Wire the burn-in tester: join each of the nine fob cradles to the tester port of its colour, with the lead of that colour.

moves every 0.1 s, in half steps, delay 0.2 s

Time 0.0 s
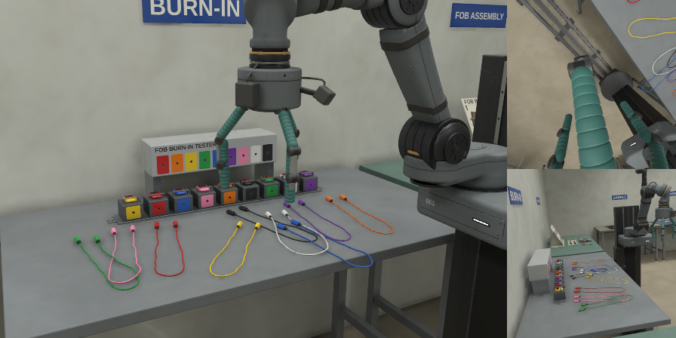C515 R507560444500600500458500591128e560485469

hold
R500496500
R500490500e500490500
R500478500e500476500
R500468500e500466500
R500460500e500460500
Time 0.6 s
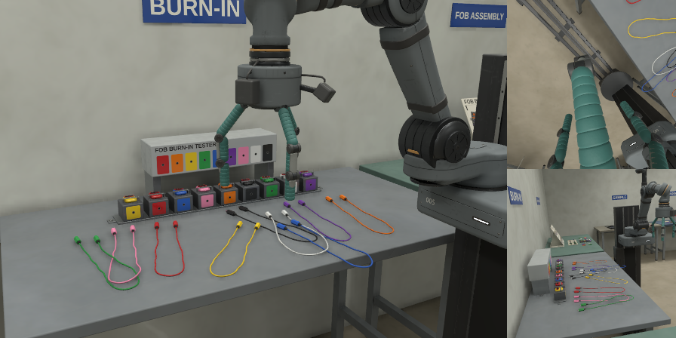C515 R507559444500600500458500591128e560484469

R500450500e500458500
R500448500e500458500
R500454500e500458500
R500456500e500458500
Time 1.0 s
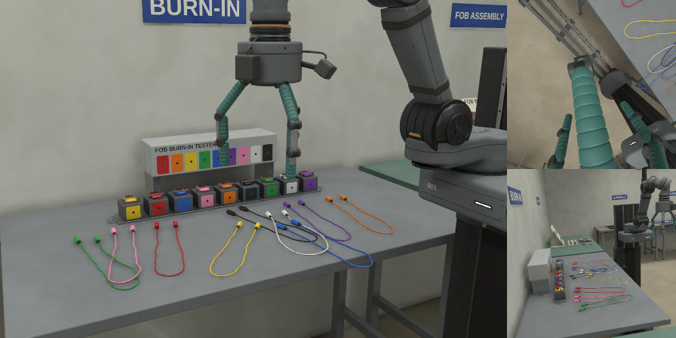C515 R507549444500600500458500591128e560476469

R500460500e500458500
R500460500e500458500
R500458500e500458500
R500458500e500458500
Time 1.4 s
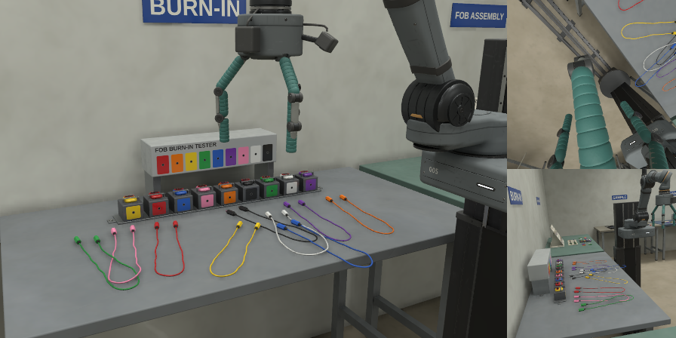C515 R507540444500600500458500591128e560467469

R500460500e500458500
R500458500e500458500
R500460500e500458500
R500460500e500458500
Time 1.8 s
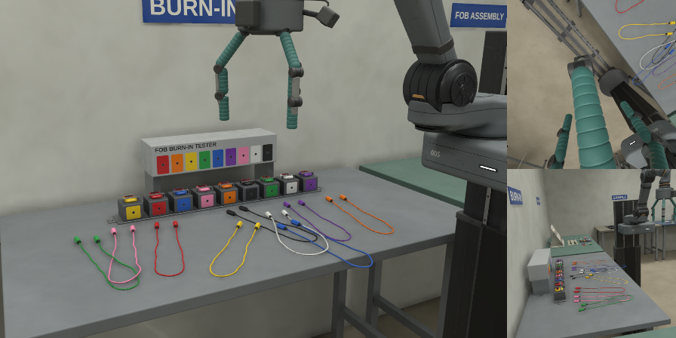C515 R507532444500600500458500591128e560458469

R500460500e500458500
R500456500e500458500
R500456500e500458500
R500458500e500458500
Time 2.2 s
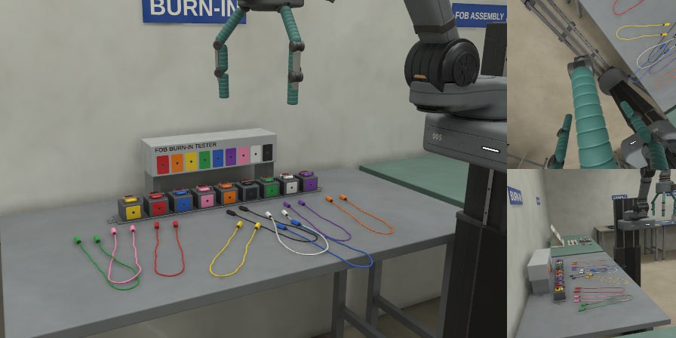C515 R507523444500600500458500591128e560449469

R500460500e500458500
R500460500e500458500
R500464500e500458500
R500472500e500460500
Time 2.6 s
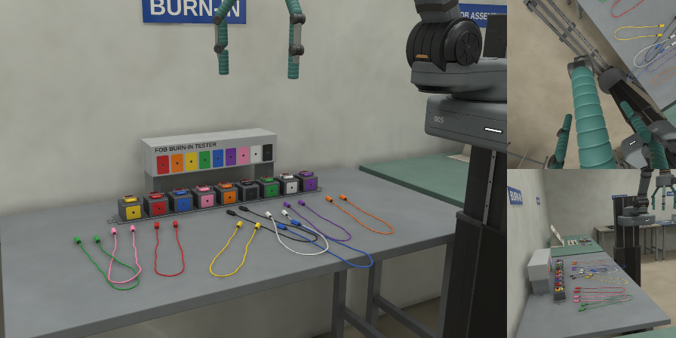C515 R507513444500600500458500591128e560440469

R500482500e500472500
hold
hold
hold
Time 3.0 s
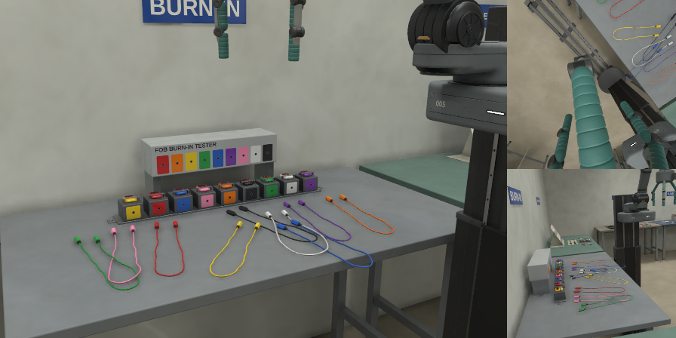C515 R508508444500600500458500591128e560432469

hold
hold
B502500496
B509500487
B518501474
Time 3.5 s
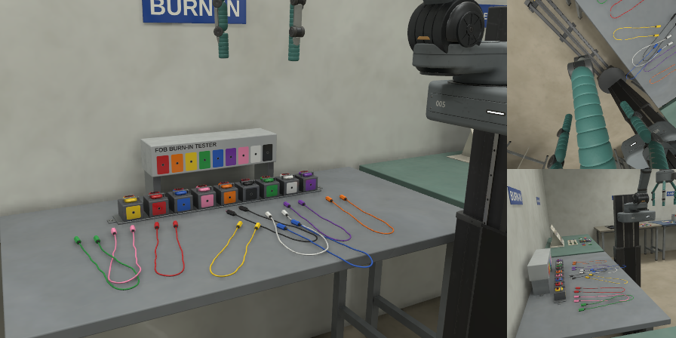C515 R507508444500600500458500591128e560432469

B528501461
B536502450
B543504440
B548507432
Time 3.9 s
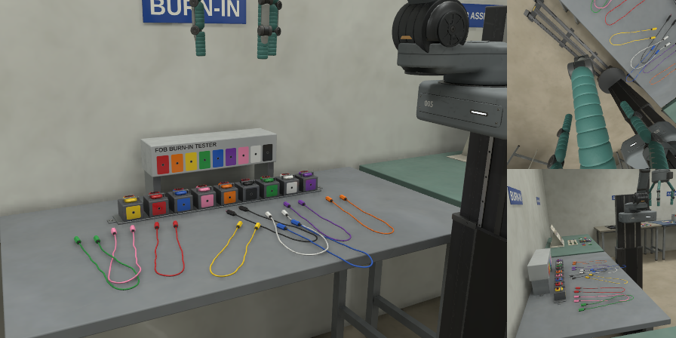C515 R498507450500600500464500593128e552431472

R498500500 B552510427
B553512424
B553515423
B550519425
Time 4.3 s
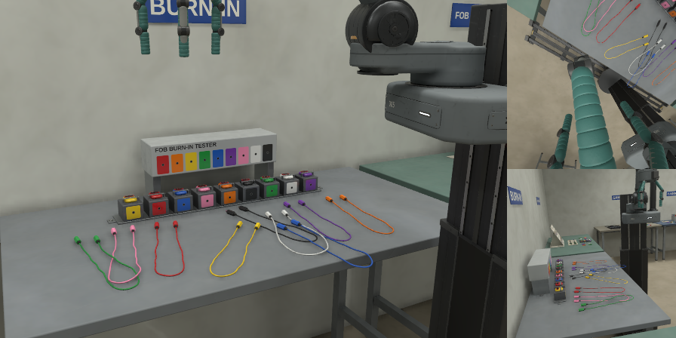C515 R467507471500600500486500599128e528432478

B546521429
B541520435
B534519444
B527517454
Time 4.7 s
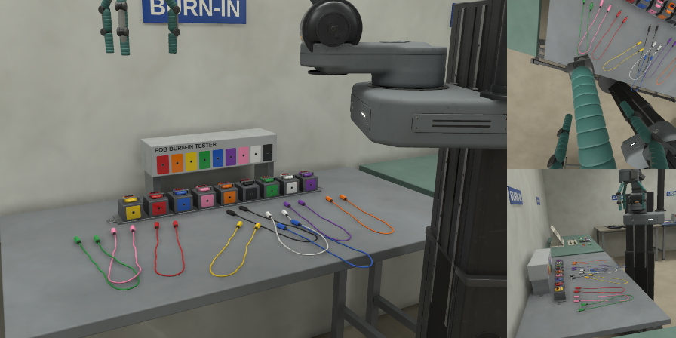C515 R444508492500600499508501600128e505432487

B519513465
B512509478
hold
hold
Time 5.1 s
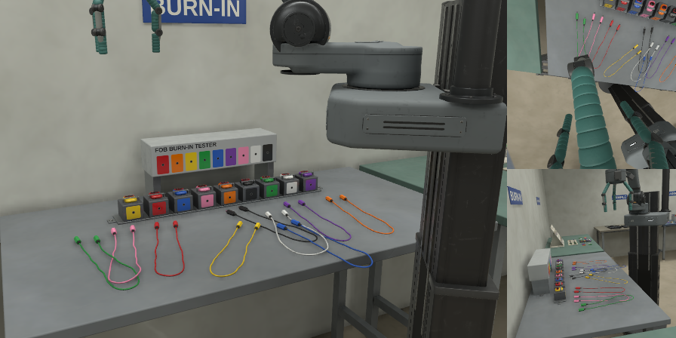C515 R434508505500600499520501598128e492432493

hold
hold
hold
hold
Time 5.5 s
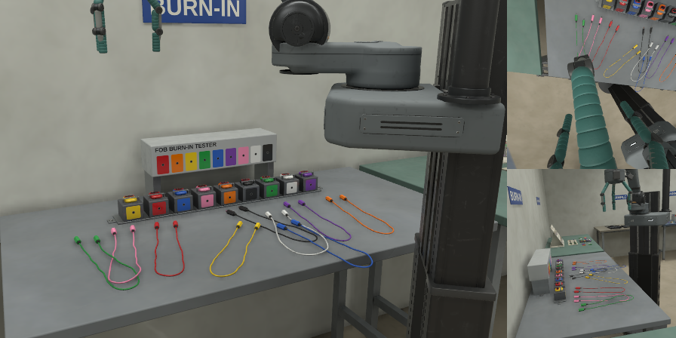C515 R435507505500600500521500598128e491432493

hold
R498504498500502500500
R493514495498504502500
R486526492496506503500
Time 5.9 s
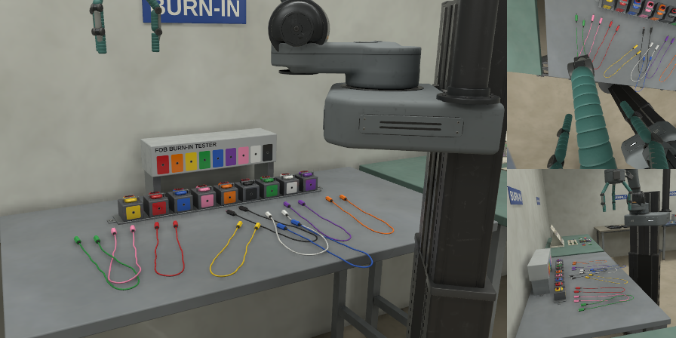C515 R434508505500600500521500598128e491432493

R482536489494510503500
R477544486493514505500e486508488
R475554482491520508500e485510482
R474562478491524510500e485512484
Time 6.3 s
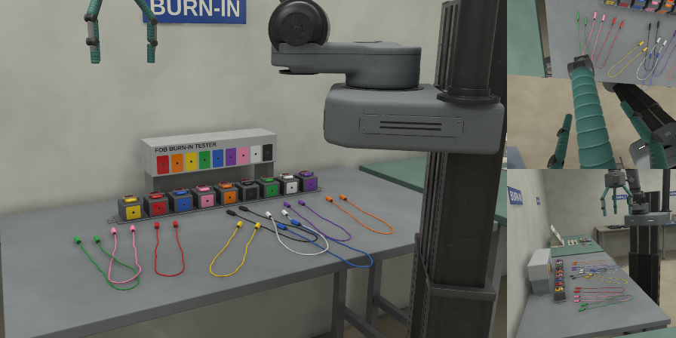C515 R432513504499600497526503597128e489433493

R472568478490530510500e485514486
R472574480490536512500e485516486
R473580484490542512500e486516488
R480582487490548514500e488520488
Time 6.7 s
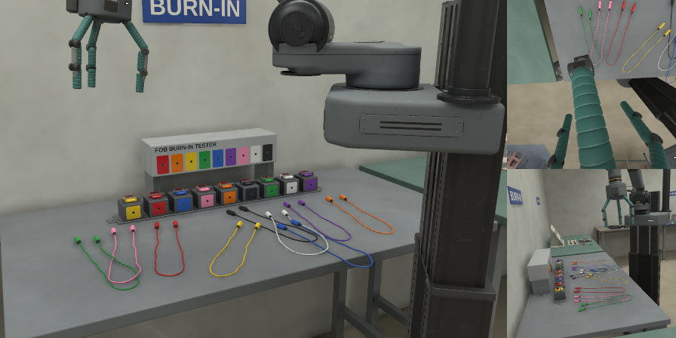C515 R426526500492599491542511590128e485436490

R487584494490556514500e492522487
R495586505492562514500e492524489
R498584523494570513500e492530491
R497580539498578514500
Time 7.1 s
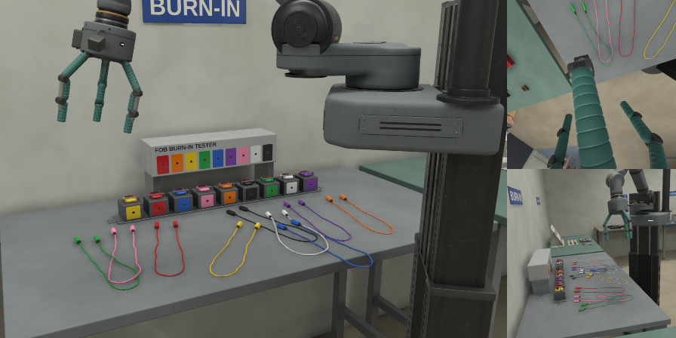C515 R421546497479597489572524565128e482440488

R497574555501586516500
R500568569501592518500
R510562580503594520500
R525556585508592521500
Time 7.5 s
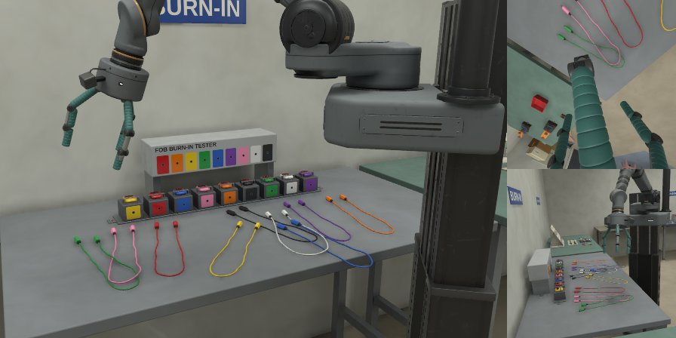C515 R420562506466594503593534513128e480447487

R541548586510588521500e493548497
R557542586512582520500e494540503
R567536582514576520500e498542500
R576532576515570518500e500540500
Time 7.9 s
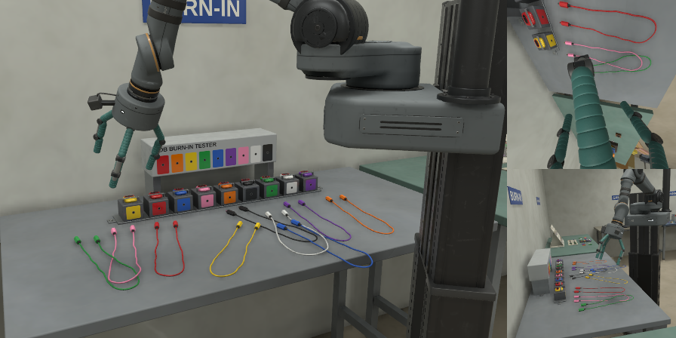C515 R427574524464588531577547456128e479457487

R580522565517564517500e500538498
R579516556517556515500e502536498
R573510546516546513500e500534500
R567506537516538509500
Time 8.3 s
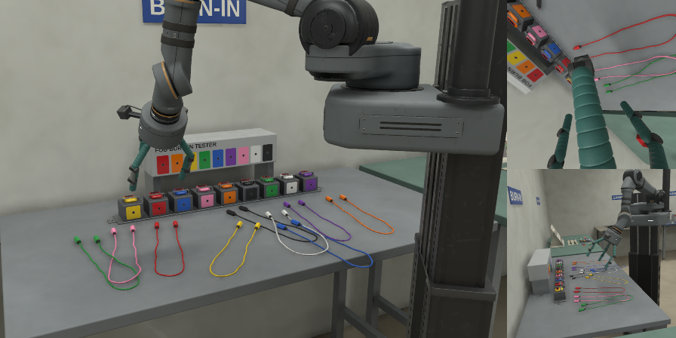C515 R440580538472580552545559433128e479466488

R556504529514530508500
R542502521511524506500
R531500513509516505500
R515500507504508501500
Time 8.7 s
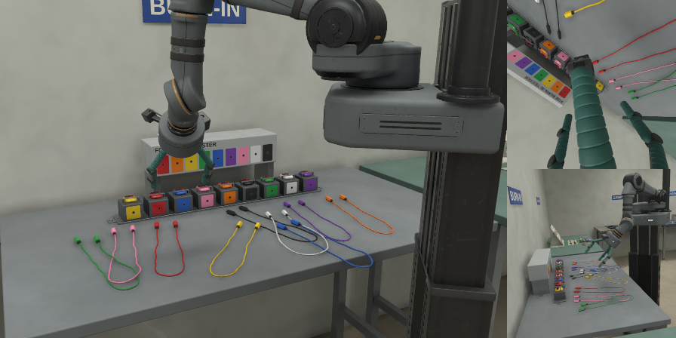C515 R456582546484572568518570430128e480471488

hold
hold
R500500500
hold
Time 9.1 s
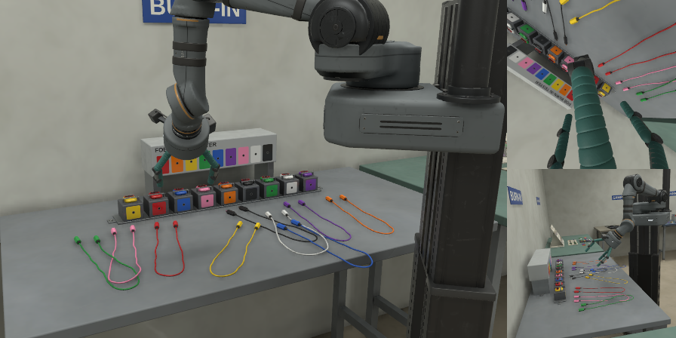C515 R459582548487570570513572432128e480473488

hold
R499514504500500500460
R497528509500500500460
R496536513500500500460
R494536513500500500460
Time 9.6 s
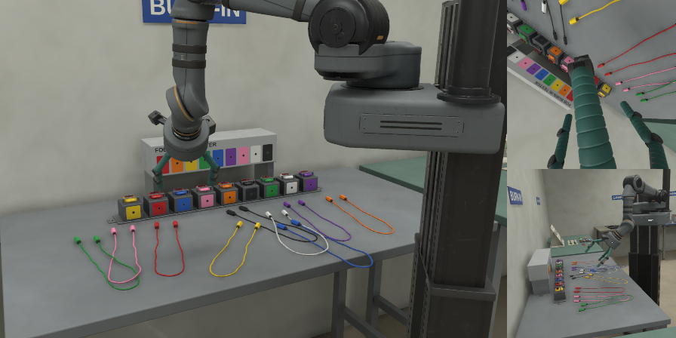C515 R459584548487570571513572432127e480474488

R496536513500500500460
R496536511500500502460
R496536513500500502460
R496536513500500500460
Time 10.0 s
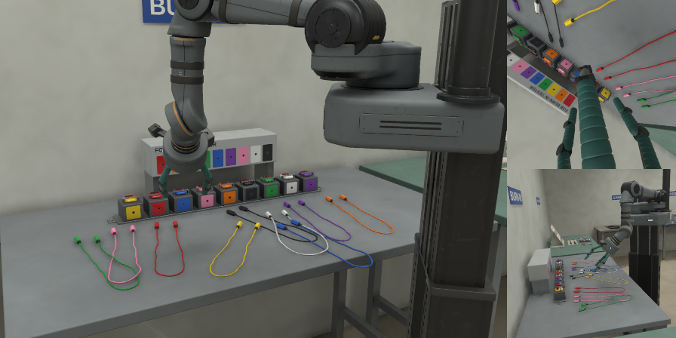C515 R458590551487570571513572432099e478482491

R496536513500498500460
R496538513500498500460
R496536513500500500466
R496536513
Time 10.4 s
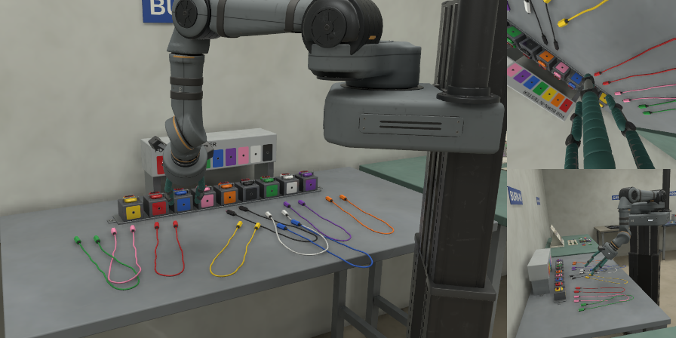C515 R457599554487569571513572432058e476490494

R496536513
R496536513
R496536513
R496536513
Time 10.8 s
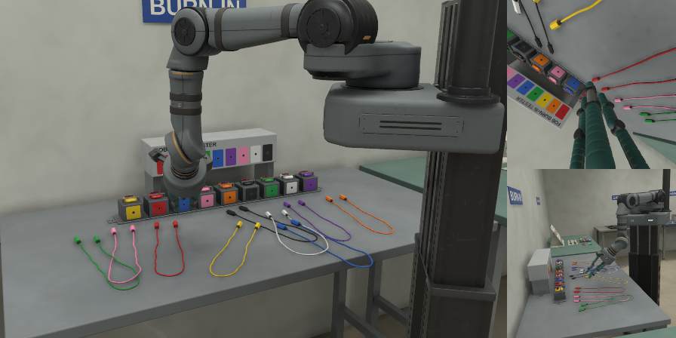C515 R456607557487569571513572432029e475498497

R496536513
R496536511
R496534511
R498530511
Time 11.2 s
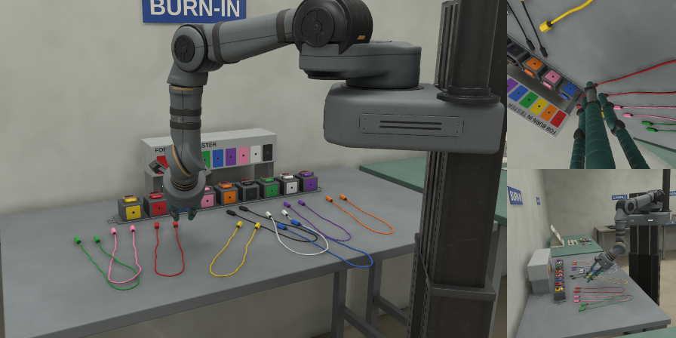C515 R455615560487569571513572432029e475506499

R499518506
hold
hold
hold
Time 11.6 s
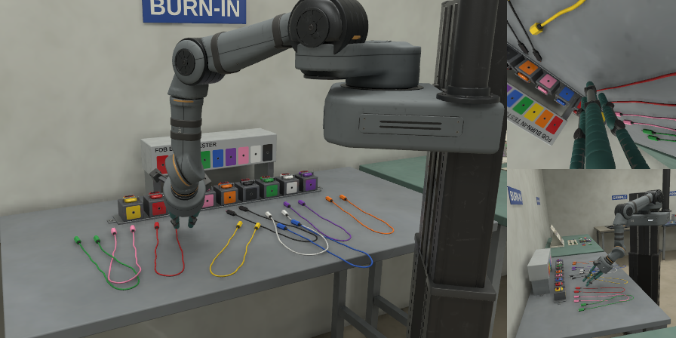C515 R455620562487569571513572432029e475512501

R491504510500500502489
R481508521
R474510529498498500500
R473510531
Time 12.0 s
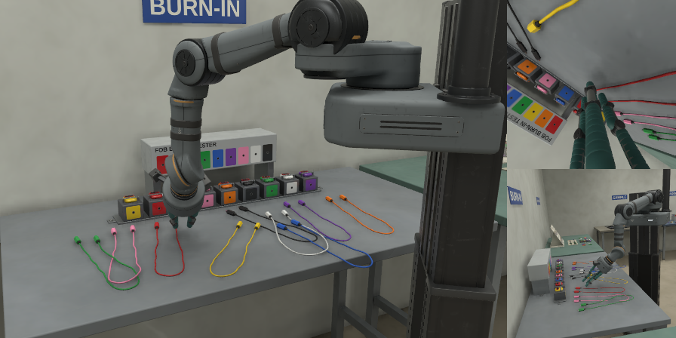C515 R454621563487569571512573432027e475512501

R479512530
R486514525500498502500
R492508514
R497502505
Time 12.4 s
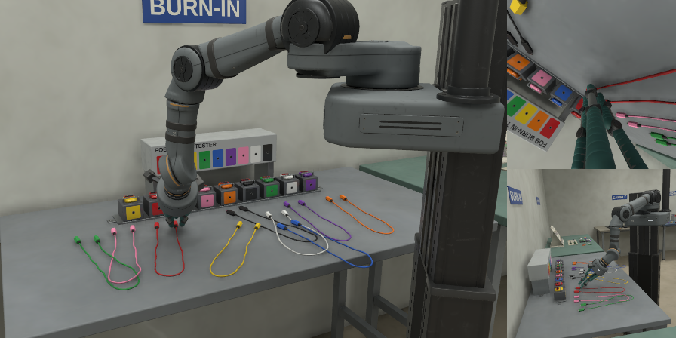C515 R449623569486570571513572432018e473516505

hold
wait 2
R500502502
R500506502
R500508500
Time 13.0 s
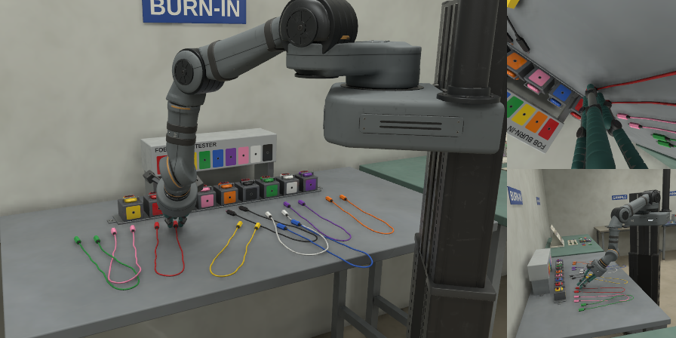C515 R448624571485569571513572432018e473517506

R500508500
R500500500
hold
hold
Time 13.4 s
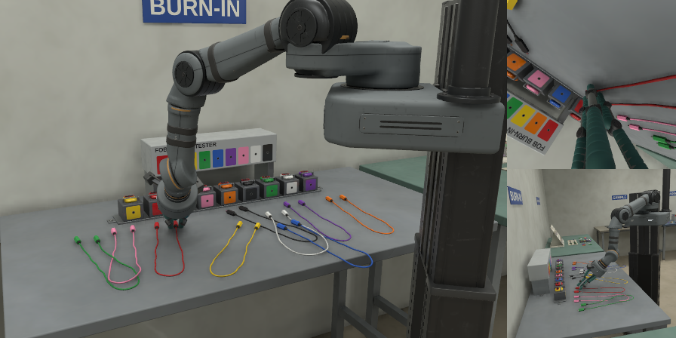C515 R448625571485569571513572432018e474518506

hold
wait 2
R498502498500498498500
R497506496500498498483
R497508496
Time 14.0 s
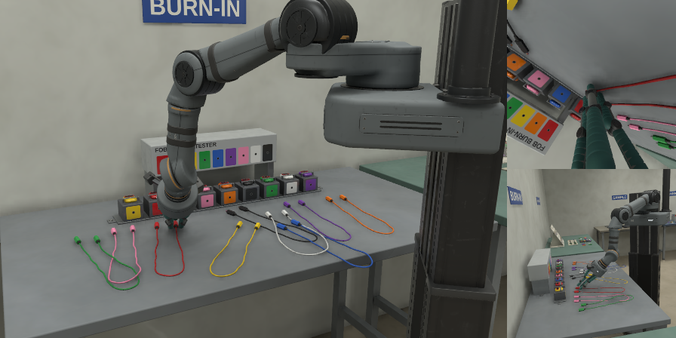C515 R448625571485569571513572432018e474518506

R497510496
hold
hold
hold
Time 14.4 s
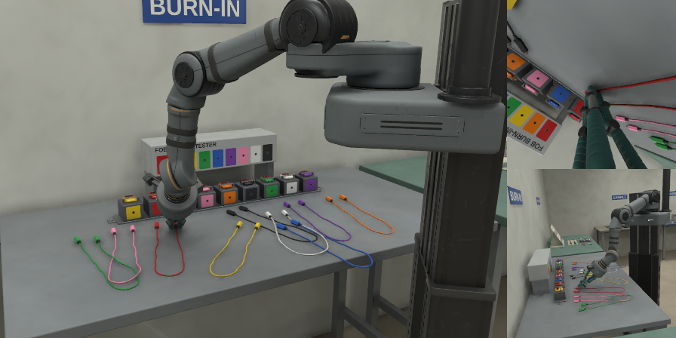C515 R448625570485569571514572432010e473519506

hold
hold
hold
hold
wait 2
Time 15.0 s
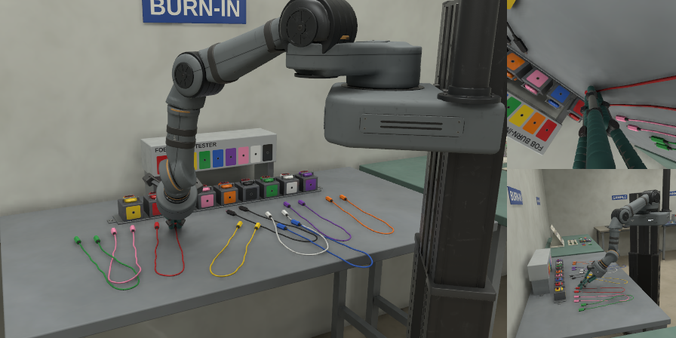C515 R448626570485569571514572432009e473519506

hold
R501484504
R499458508498498500500
R499426518500494500500
R500406522500488500500
R498398535500482500500
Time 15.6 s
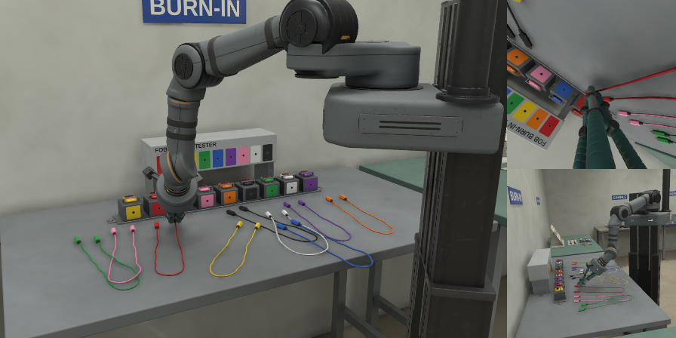C515 R448622571484570570514572432009e474514507

R498402547500480498500
R495416564500480498500
R489434579500480500500
R477462591500484500500
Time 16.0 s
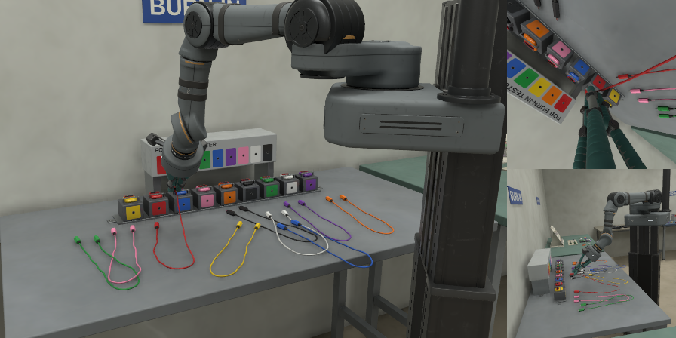C515 R448601578476570568523572434009e479495512

R467486591500488500500
R466504573500492500500
R474508549500496502500
R486506523
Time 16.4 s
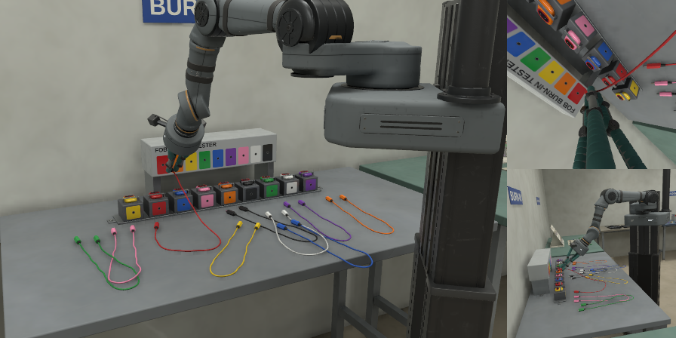C515 R444592596470570564531571437009e483489524

hold
hold
hold
hold
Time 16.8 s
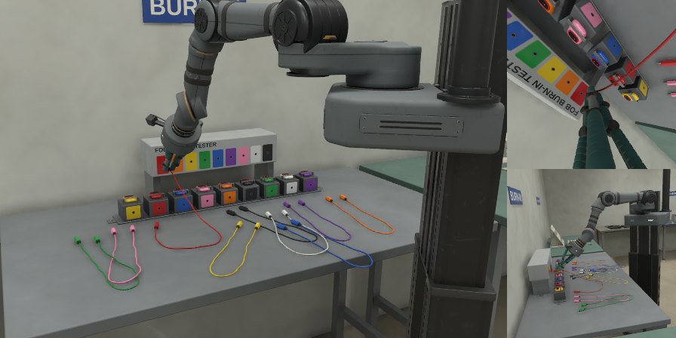C515 R440593602468570564531572438009e482492529

hold
hold
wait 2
R496500511
R489500520
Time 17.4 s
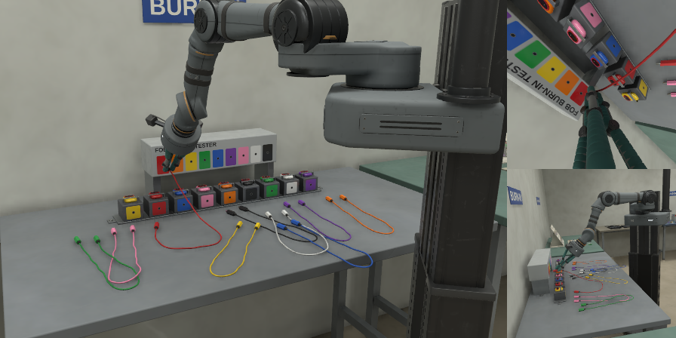C515 R440593602468570564531572438009e482492528

R490500522500502500500
R491498520
R493498515
R492498514502500502500
